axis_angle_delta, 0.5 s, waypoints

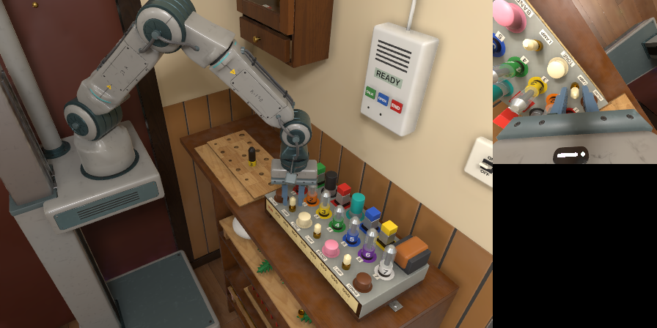R 452 -364 100, 0 0 -100, -83 55 0, 28. Base. Camera 39 -954 776, 34 72 -61, 88 -46 -5

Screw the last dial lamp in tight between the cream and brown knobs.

position: 0.0 0.1 -0.1; rotation: 0.01 0.00 1.00 68.4
base: 0.0 0.0 0.0
